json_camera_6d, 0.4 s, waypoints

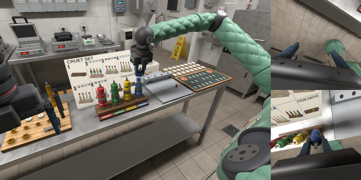R 24 -98 787, -9 73 68, 89 -25 39, 33. L -236 114 301, 0 84 54, 77 -35 54, 110. Base. Camera 1402, 0 -84 -54
{"right": {"position": [0.024, -0.098, 0.787], "rotation": [-0.455, -0.634, 0.625, 0.886, -0.255, 0.387], "gripper": 0.033}, "left": {"position": [-0.236, 0.114, 0.301], "rotation": [-0.641, -0.414, 0.647, 0.768, -0.350, 0.536], "gripper": 0.110}, "base": [0.000, 0.000, 0.000]}

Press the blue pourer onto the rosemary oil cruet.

{"right": {"position": [0.020, -0.085, 0.791], "rotation": [-0.455, -0.639, 0.620, 0.886, -0.255, 0.388], "gripper": 0.000}, "left": {"position": [-0.235, 0.113, 0.302], "rotation": [-0.640, -0.414, 0.647, 0.768, -0.349, 0.537], "gripper": 0.110}, "base": [0.000, 0.000, 0.001]}
